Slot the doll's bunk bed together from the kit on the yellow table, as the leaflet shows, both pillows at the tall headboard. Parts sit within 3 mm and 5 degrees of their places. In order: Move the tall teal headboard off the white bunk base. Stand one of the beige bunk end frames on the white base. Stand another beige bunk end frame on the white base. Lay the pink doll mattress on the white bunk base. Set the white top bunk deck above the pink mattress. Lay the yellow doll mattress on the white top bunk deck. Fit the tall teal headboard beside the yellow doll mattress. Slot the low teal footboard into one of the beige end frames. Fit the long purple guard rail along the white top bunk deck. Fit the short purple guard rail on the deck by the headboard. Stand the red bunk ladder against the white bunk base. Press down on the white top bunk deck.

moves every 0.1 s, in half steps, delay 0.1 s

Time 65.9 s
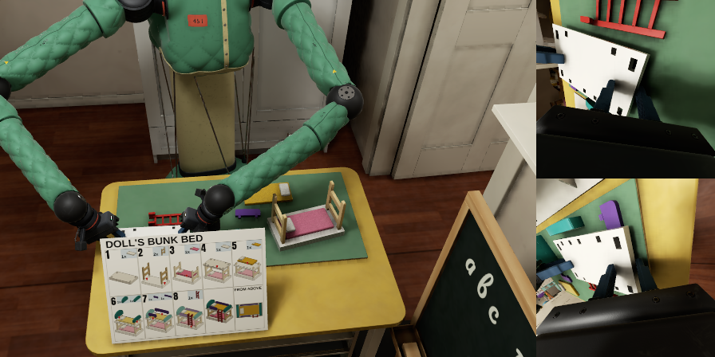C545 R408832502553585506416553491036e300754593 L452832507447585494584553509038e574753591

L494496503
hold
hold
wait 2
R506478503 L496478503
R508458503e508490487 L496458503
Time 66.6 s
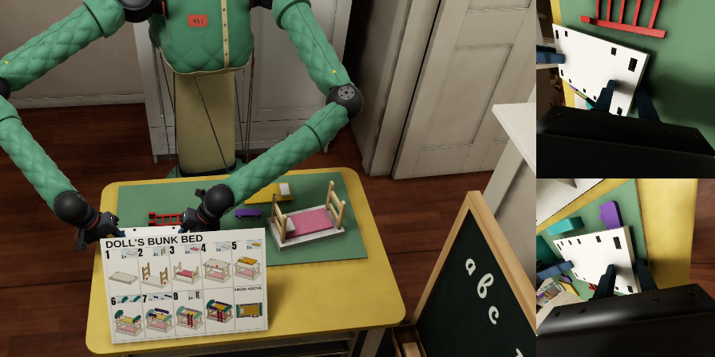C545 R407832502553585506416553491036e300754593 L452832507447585494584553509038e574753591

R513432504 L501434504
R519416508 L507418507e505460491
R538410509500498500500 L526410511
R558414511500496500500 L544414514500498500500
R576422512500494500500 L563424520500496500500
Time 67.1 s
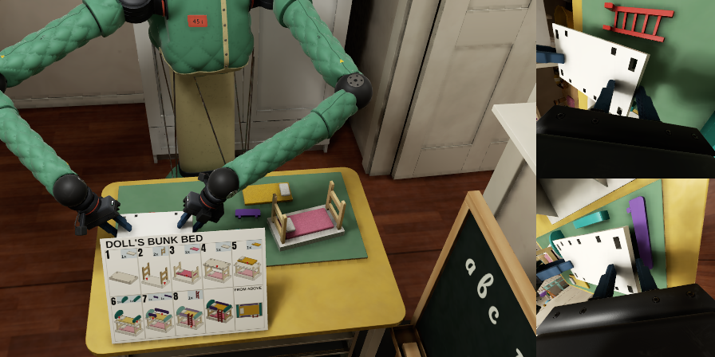C545 R412814502552585506416553491036e298748593 L457814508447585494584553510038e580743592

R587432515500494500500 L574434523500496500500
R593442516500494500500 L578444524500496500500
R599448517500494498500e555506446 L584450525500496500500
R599456519500494498500 L586458525500496500500
R601460519500494498500 L586462525500496500500e552484540
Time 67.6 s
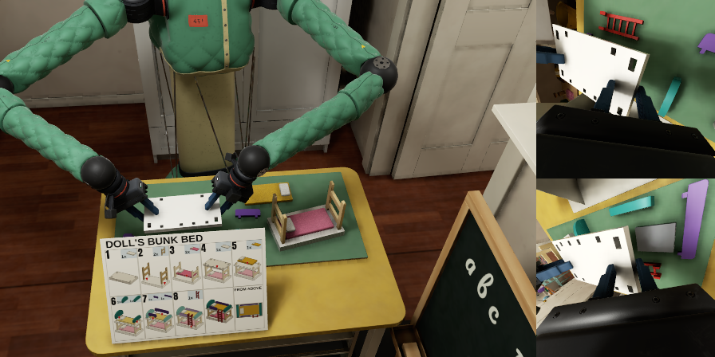C545 R434799506551585508416552487036e307747583 L478799513447585491584553513037e598734602

R604466521500494498500 L588468527500494500500
R604468521500494498500 L590470526500494500500
R606472520500494498500 L592474524500494500500
R610474520500492498500 L594476526500494500500e547496550
R606478520 L592480526500494500500e543494549
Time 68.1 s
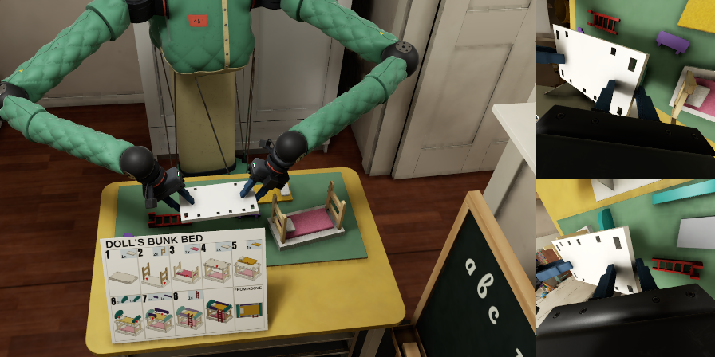C545 R460792510551585510416552483036e322749571 L504792519448585489583553517037e616730617

R608478520500494498500 L594480526500494500500e543496553
R608482520500494498500 L592486528500494500500e539498551
R608486520502494498500 L592488526500494500500
R608488522502492498500e595510457 L592492526500494500500
R610492522500494498500 L594494526500494498500
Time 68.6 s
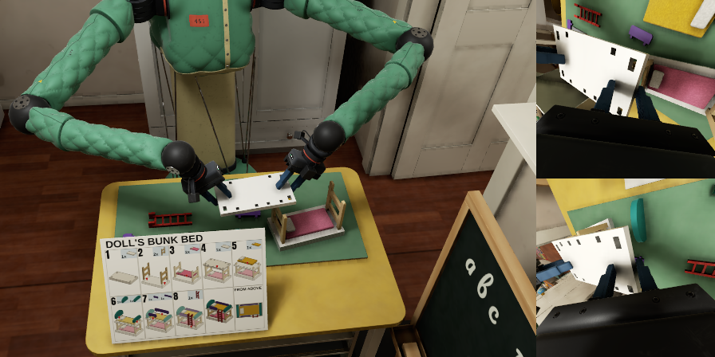C545 R487789514550585513417552479036e341751559 L530788526448584486582554521037e630727635

R610494522500494498500 L594496526500494498500
R608496522500494498500 L590500526500494500500
R608502522500494498500 L592506526500494500500e525506551
R604508521500494498500 L588512525500494500500e520502544
R591516518500494498500 L576518522500494498500
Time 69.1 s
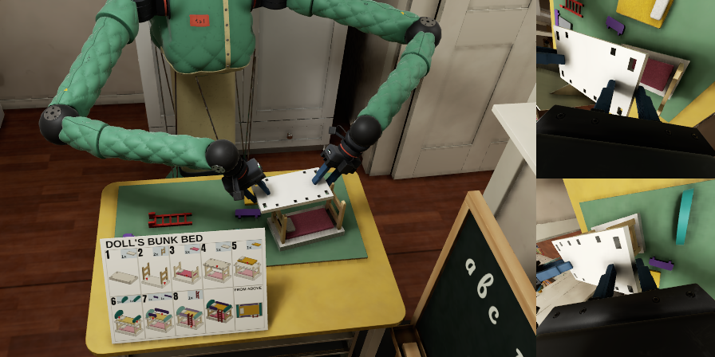C545 R514789518549586516418552474036e365752551 L557789532449584484580554525037e640727653

R577524516 L561526518500496498500
R550528512 L536530511
R523526509502498498500 L511528505500498498500
R507514505 L494516501
R505502505
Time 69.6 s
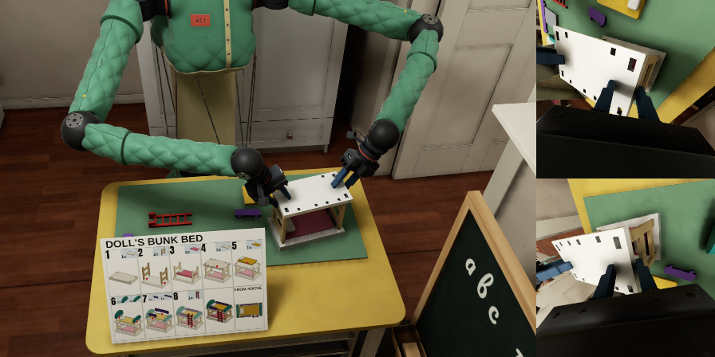C545 R527797520549585518419552472036e379756549 L570796535450585482580553528037e644729662

R505496505500500498500 L492498501500500500500
L492498501
R505494505
hold
hold
L490498499
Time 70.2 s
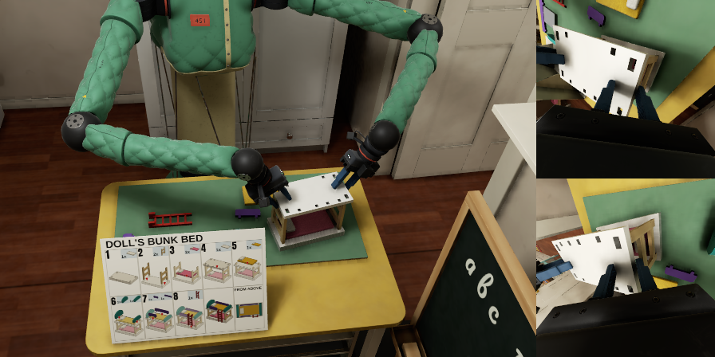C545 R528797520549585517419552472036e380756549 L570797535450585483580553528037e644729662

R501496504 L488500500
R499498504 L486504500
R499500504498500500500 L484506500498500502500
R499500504 L486506500
R501502504 L488506500
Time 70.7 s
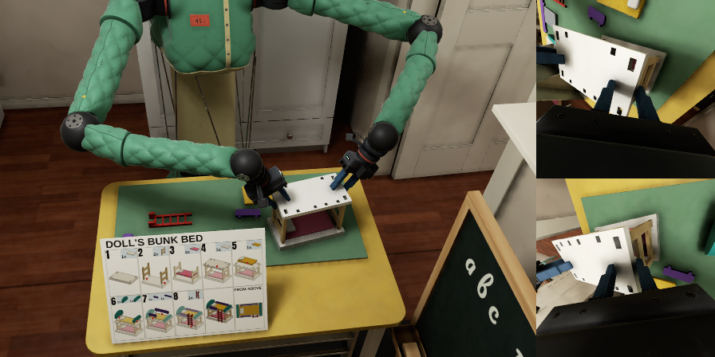C545 R527798520548586517419551472036e379756549 L569798535449584482579554527037e644730662

R503504504 L488508500
R503506504 L490508499
R505504505 L490508501
R503506506 L490508501
R503506504 L490508501
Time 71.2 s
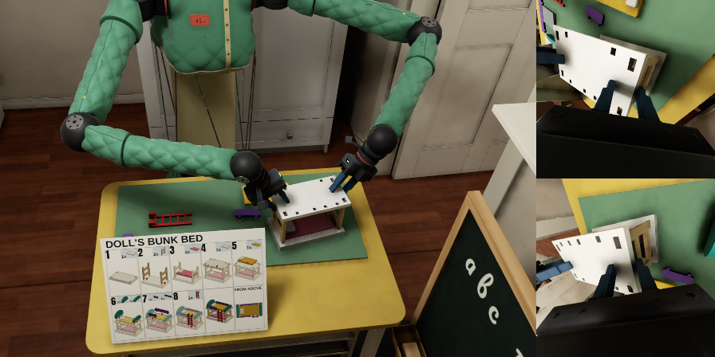C545 R526800520548586517419551472036e379757549 L569801535449584482579555528037e643731662

R503506504 L490508499
R504506503 L490508499
R505506505 L490508501
R503506506 L490508501
R503506506 L490508501
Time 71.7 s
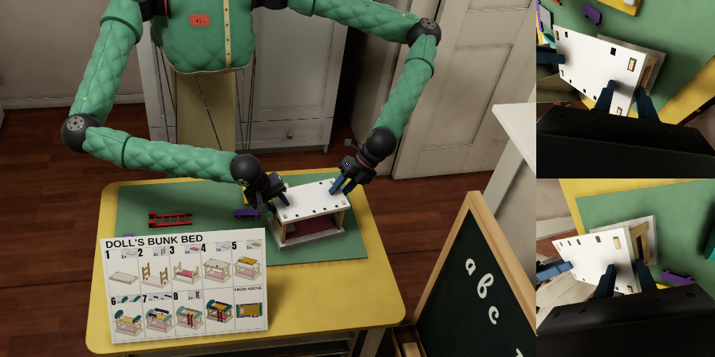C545 R526803520548586517419551472036e379758550 L569804535449584482579554528037e643733662

R504506503 L490508499
R504506503 L490508499
R505506505 L490508501
R505506505 L490508501
R504504503 L490508499
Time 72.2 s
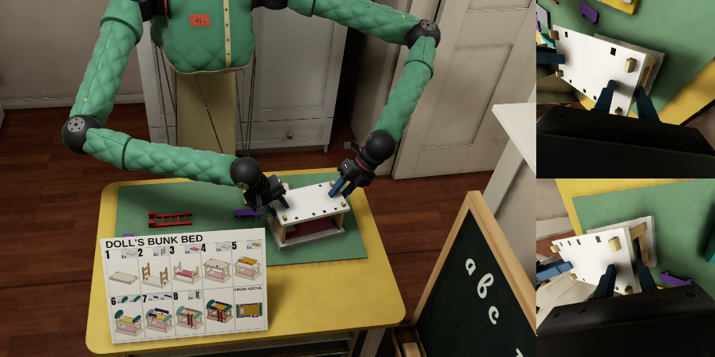C545 R526806520548586517419551472036e379760550 L569806535449584482579554528037e643734661

L490504499
hold
R505496505
hold
R503496506500498498511 L490500501500500500510
R501496504 L492500501
L494500501
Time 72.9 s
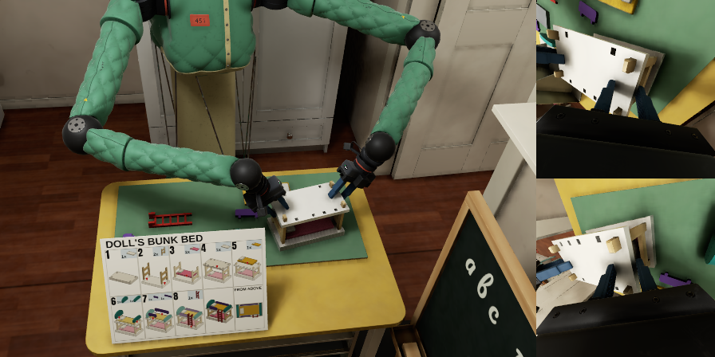C545 R526807520548586517419551471036e379760550 L569807535449584482579554528037e643734661

R498498502 L498500502
hold
R496496501
hold
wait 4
R494498501 L494496501
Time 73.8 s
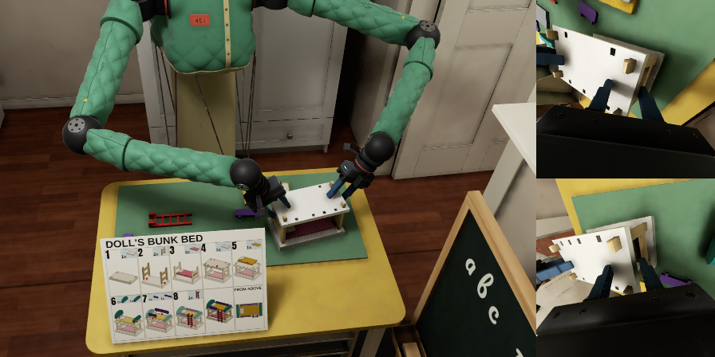C545 R527807520549586517419551471047e379761550 L569808535449584482579555528047e643735661

hold
L494496501
hold
hold
R490476499 L504482503e496494488
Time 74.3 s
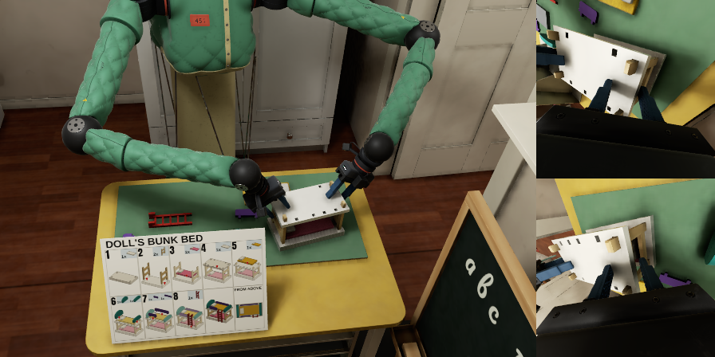C545 R526807520549586517419551471047e379761550 L568808535449584482579555528047e643735661

R477454497 L511464507
R457436496498500502500 L513444510502498498500
R435430496499500506500 L508436515506494497500
R407442502497500510500 L485438524513480494500
R386460505496500515500e428458507 L462450533523466491540
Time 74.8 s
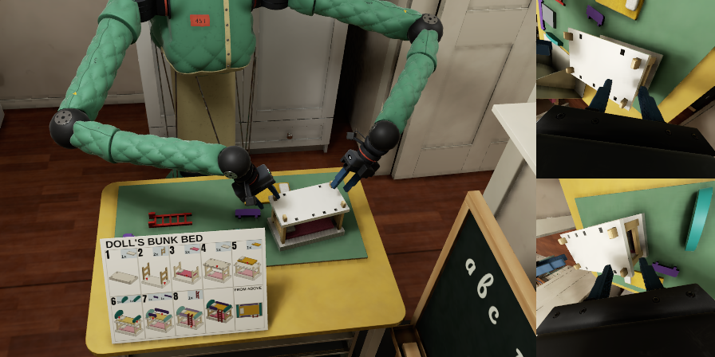C545 R515794519546587516418549471047e371754550 L571796537450585482579553532047e644730664

R374474509494500517500 L446466535527458490540
R372480511494500519500 L442480534527456488540
R375486513494500519500e463486513 L440492534527456488540e484474458
R375488513494500519500e427472526 L438498534525456489534
R373492513494500517500 L436504535522456487500
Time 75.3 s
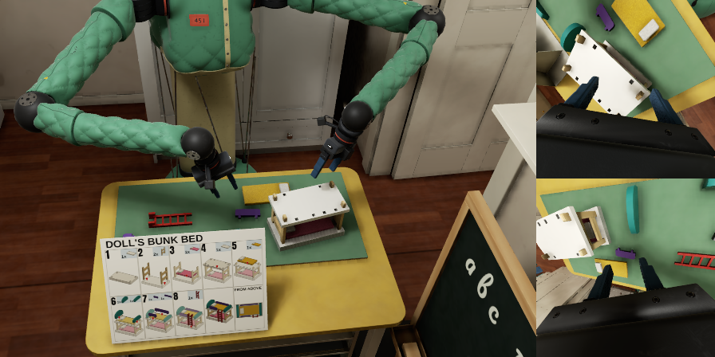C545 R483788521531594511411533469047e348745555 L556790547466593487562533571100e644721660

R368492511494500517500 L434508535522454487500
R371492515496498517500 L434514535520452485500
R375492513496498517500 L436520535518452485500
R375494513494500517500 L434528533516452486500e462494428
R373494513494500517500 L434538533514452484500
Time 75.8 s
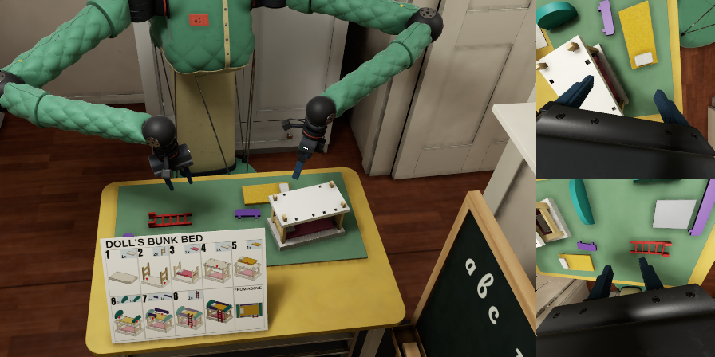C545 R449787524517598506407518467047e324737567 L539795556482598494528511595106e638717648

R373494515496500515500 L436550533512454482500
R375494514496500515500 L440562532510456485500
R375492513496500515500 L451570527508462487500
R381492514498500512500 L464574521505472491500e461536447
R395492514497500508500e447482557 L480570515503484494500
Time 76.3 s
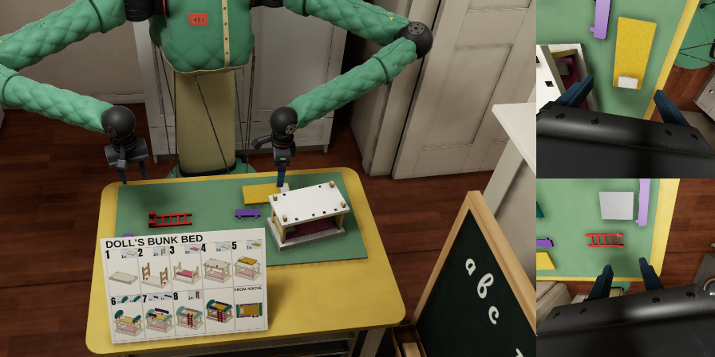C545 R415786528504600501406504467047e302731584 L524811563498600500490500599106e628720631

R409490512497500506500e454482552 L491560509501490496500
R429488509499500504500e467486541 L497544504
R455492508 L500528502
R478494503500500502500 L500514502
hold
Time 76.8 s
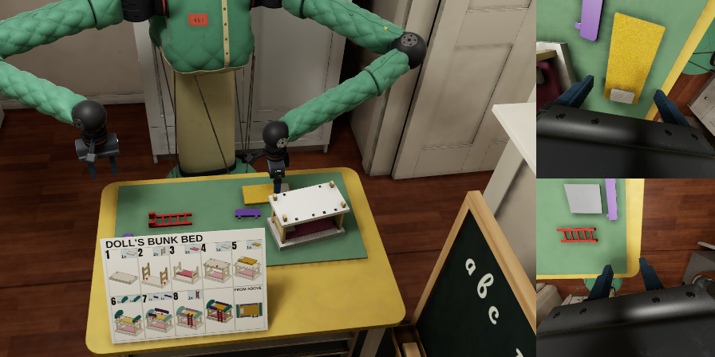C545 R395784530501600500406500467047e290726599 L521824564500600501483499599106e624727626

R502498502
hold
hold
hold
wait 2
R504496503 L504498503
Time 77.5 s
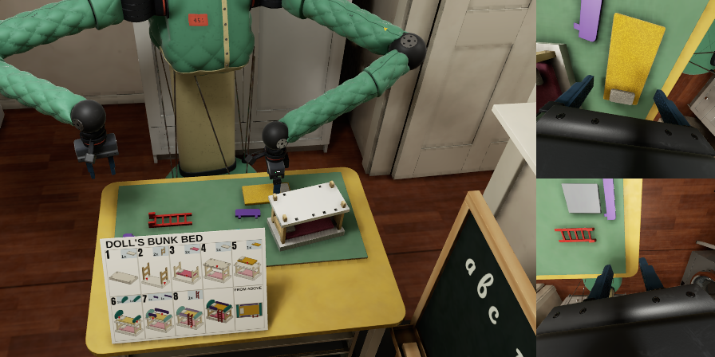C545 R395784530500600500406500467047e289726600 L521825564500600501483500599106e623727626

R506496503
L504498503
hold
hold
L498522502
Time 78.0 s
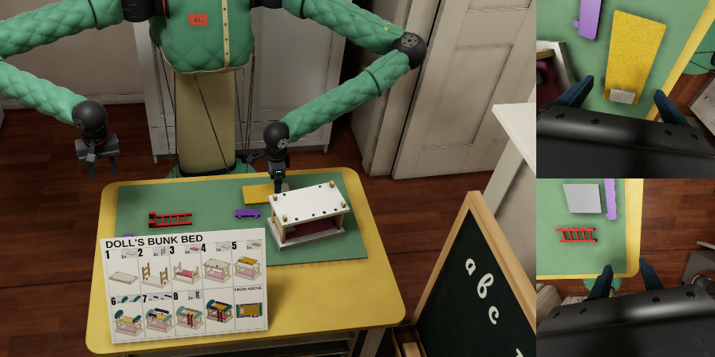C545 R395784530500600500406500467047e290726599 L522825564500600501483499599106e624727626

L499546504498500500500
L501554504
L500544502
L500522502
hold
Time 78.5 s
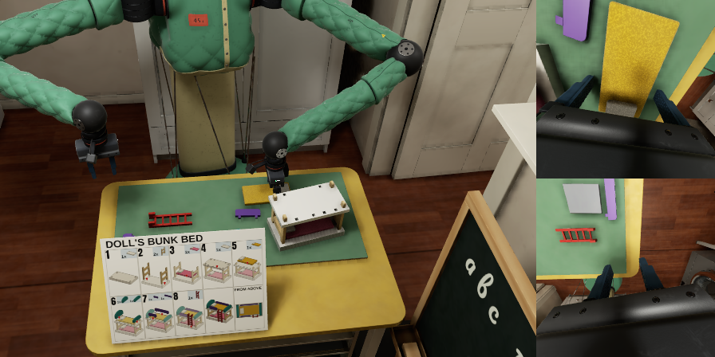C545 R395784530500600500406500467047e290726599 L522836564500600500483500599106e623734625

L500498502
L500498502500500500466
hold
hold
hold
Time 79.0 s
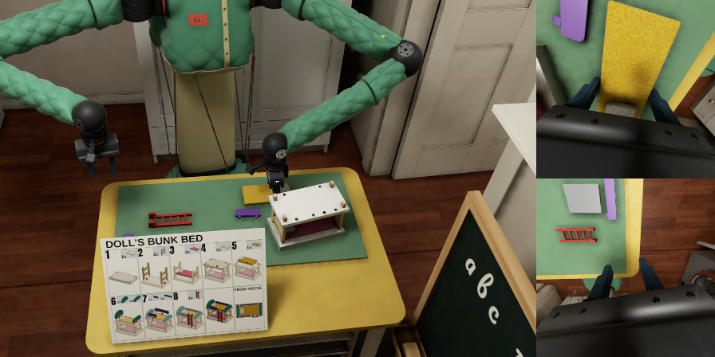C545 R395784530500600500406500467047e290726599 L522836564500600500483500599084e622734625

hold
hold
L500474502
L500446502e502476498
L502416500500492500500e506460501
L504394497500484500500e508446503
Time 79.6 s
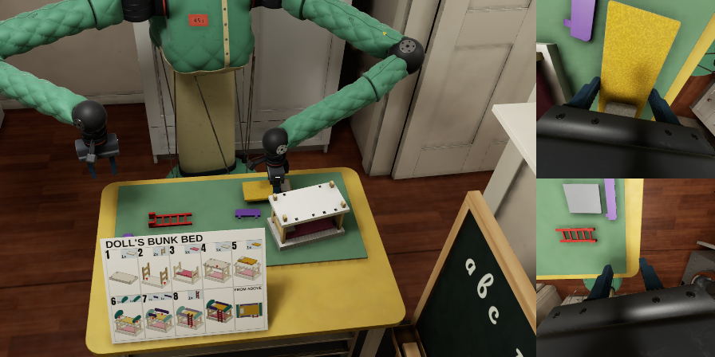C545 R395784530500600500406500467047e290726599 L522829564500600500483500598083e623731626

L509386491500468500500
L512384482500450500500
L517398476500438502500
L517420476500434500500e500470500
L519434473500432500500e493472493
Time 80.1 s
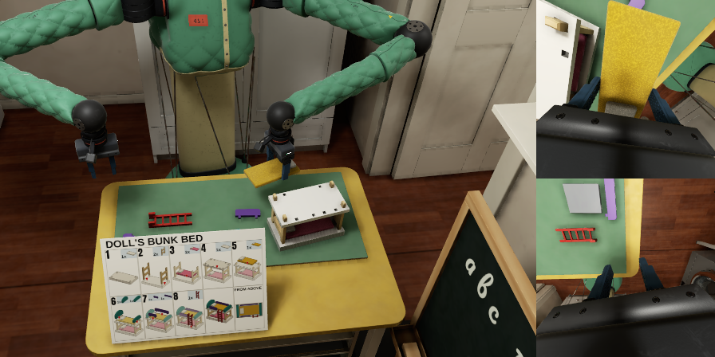C545 R395784530500600500406500467047e290727599 L524801560500600500445500583083e626718629

L517446474500432500500e495480495
Re507498491 L517456474500432500500e493488493
L517464476500432500500e495492493
L517466476498432500500e493490491
L515476478498432500500e493496491
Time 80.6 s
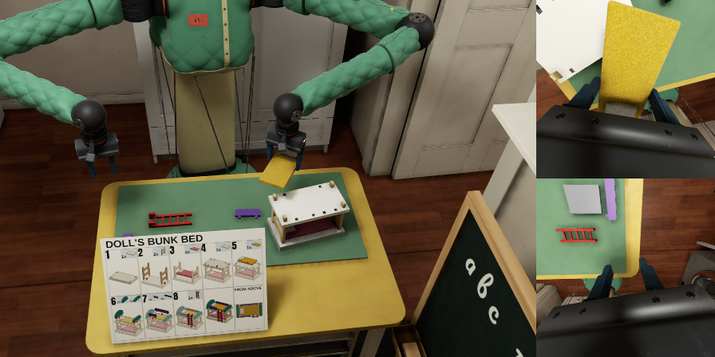C545 R395784530500600500406500467047e289726599 L528789552500600500406500534083e627712629

L517476474500432500500
L517478474500434500500
L517484476500434500500
L517486476498432500500
L517490476498432500500e490496487
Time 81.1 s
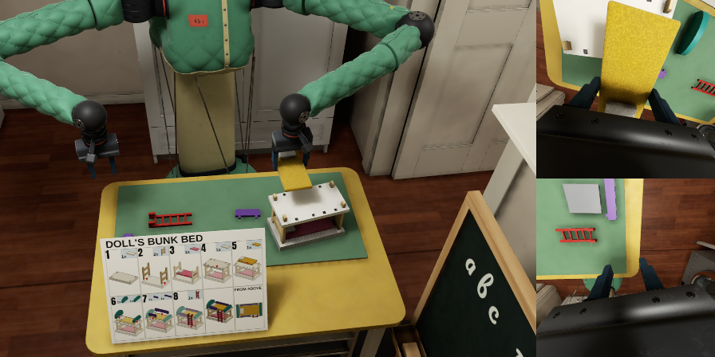C545 R395784530500600500406500467047e289726599 L533784545500600500404500471083e626710629

L517490476500432500500
L515494476500434500500
L515500476500432500500
L517502476500432500500
L517504476500434500500e488504483
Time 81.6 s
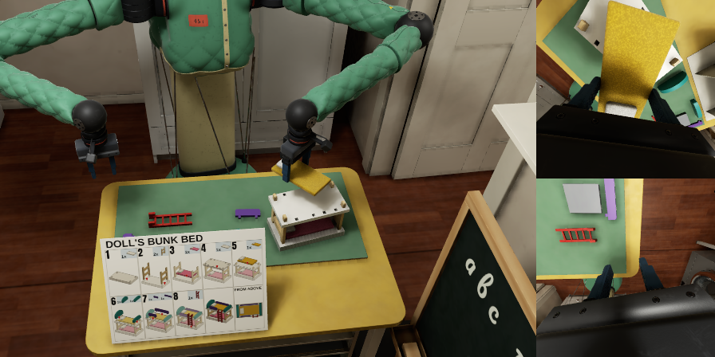C545 R395784530500600500406500467047e289726599 L537783537500600500441500419083e625710627

L517508474498430500500
L517512476498430500500
L517520478500434500500
L517528476500434500500
L515542476500438500500
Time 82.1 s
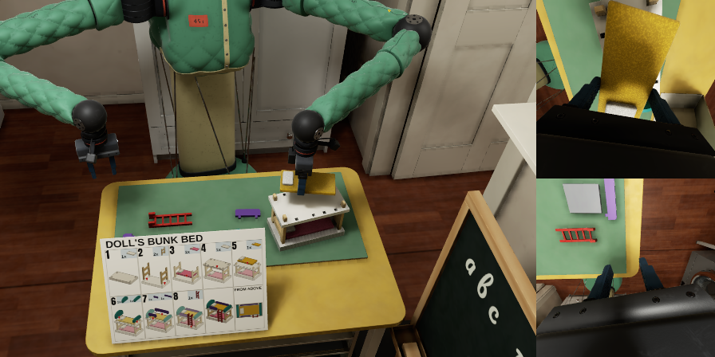C545 R395784530500600500406500467047e289726599 L541787530500600500501500400083e623711625

L512552482500450500500e483524478
Re509504489 L509550491500468500500e483524480
L504536497498486498500
L502520502
hold
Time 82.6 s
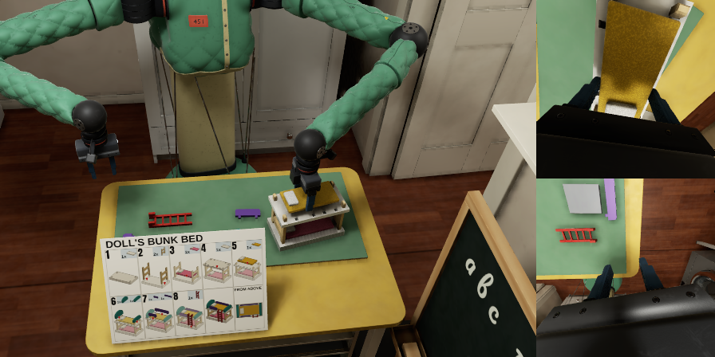C545 R395784530500600500406500467047e289726599 L543800526501600500533500406083e621716622

hold
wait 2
L502500502
L503504504
L503506504
L503506504
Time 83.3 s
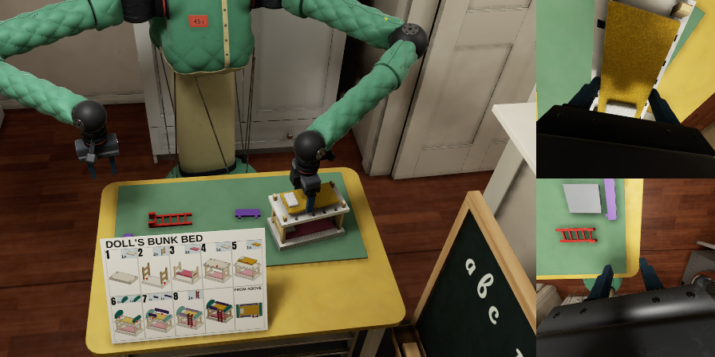C545 R395784530500600500406500467047e289726599 L543801526501600500533500406083e621717622

L502504502
L500504502500498500500
L501506504
L501508504
L502506502
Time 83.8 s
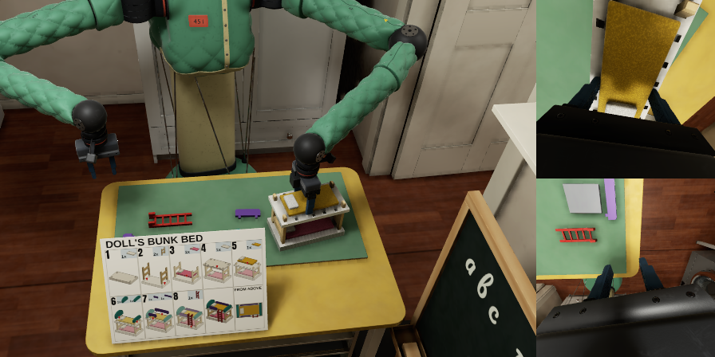C545 R395784530500600500406500467047e289726599 L543803526501600500534500406083e621718622

hold
hold
hold
L501500504500500498511
hold
hold
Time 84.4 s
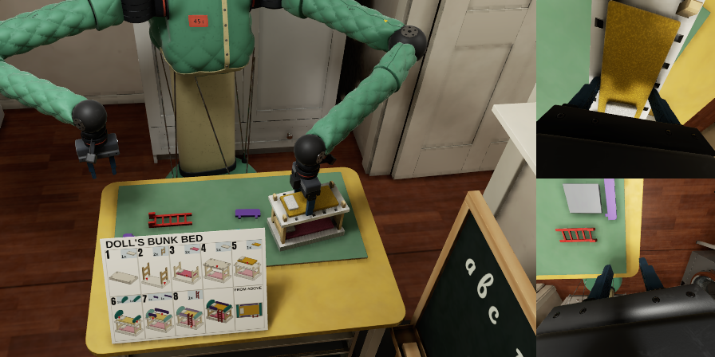C545 R395784530500600500406500467047e289726599 L543804526500600500534500406083e621719622

hold
L502496502
hold
hold
hold
L500472502
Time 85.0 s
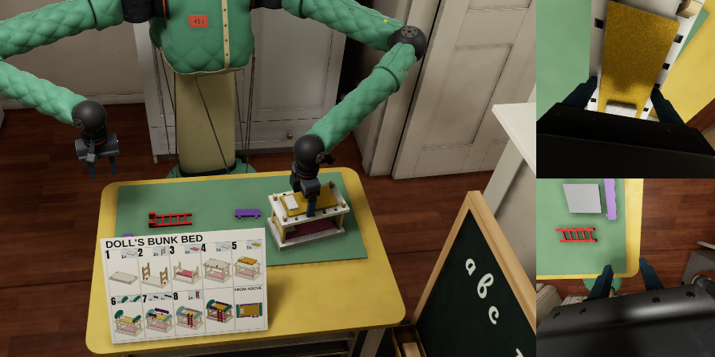C545 R395784530500600500406500467047e289726599 L543804526501600500534500406094e621719622

L498446502500502500500
L488424498500514500500
L472424490500530502500
L453452480502548502500e460484455
L440486474502562500460e451498446
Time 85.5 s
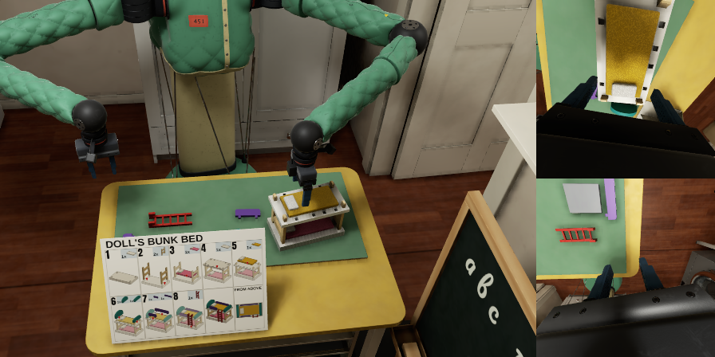C545 R395784530500600500406500467047e289726600 L539789524500600500519500402094e620714621

L434508470500570500460e444510441
L432518471500572500460
L432522473500572500470
L434526474500570500500
L434532472500570502500
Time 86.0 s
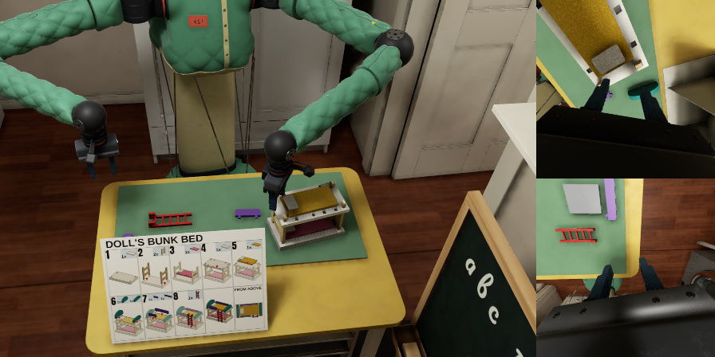C545 R395784530500600500406500467047e290726599 L521794516501600501455501411052e607714608

L434536472498568502500
L434544472498570502500
L434550470498570500500
L440558474500562500500e430538457
L449560479500554500500
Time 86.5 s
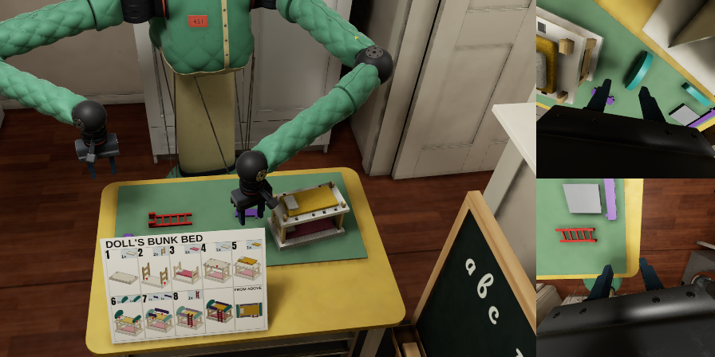C545 R395784530500600500406500467047e290726599 L502806507501600501410501456050e592722596

L468554488498536500500
L488542498498516500500
L498520502
hold
hold
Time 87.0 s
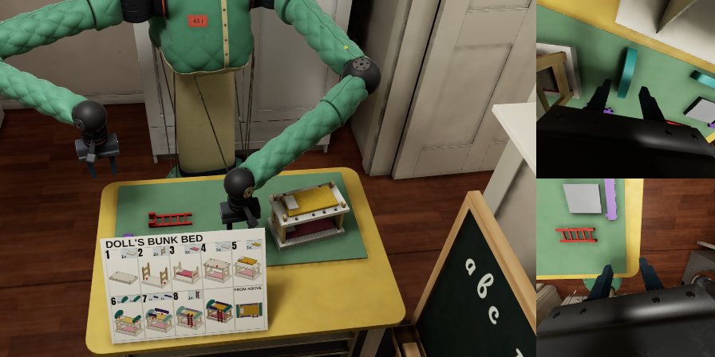C545 R395784530500600500406500467047e290726599 L496817505501600501403501477050e583729591

hold
hold
hold
hold
L502522502498502502500
L502546502
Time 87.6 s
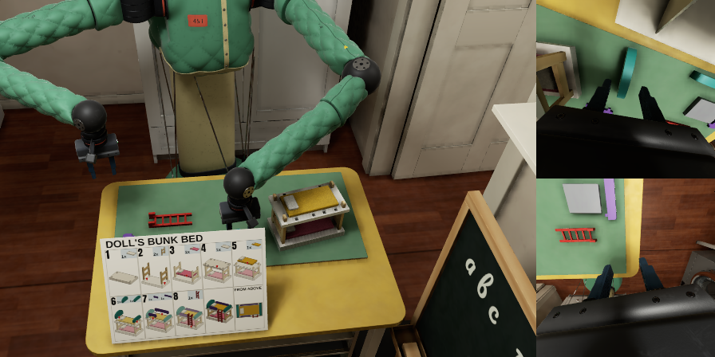C545 R395784530500600500406500467047e290726599 L496817505501600501403501476050e583729591

L503554504
L500542502
L500524502
hold
hold
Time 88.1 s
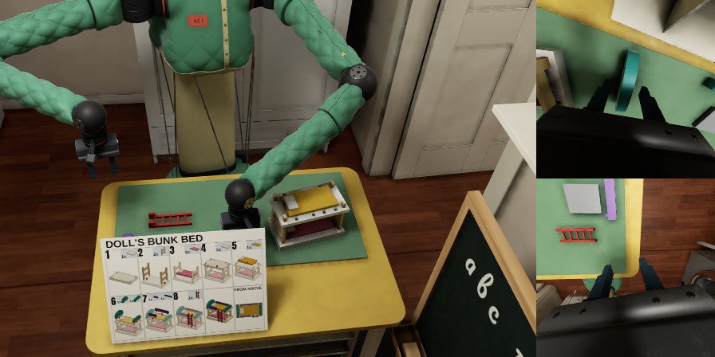C545 R395784530500600500406500467047e290726599 L496829504500600500403500477050e582736591

L503496504500500500460
L503496504500500500460
L502496502500500500460
L500498502500500500470
L500498502
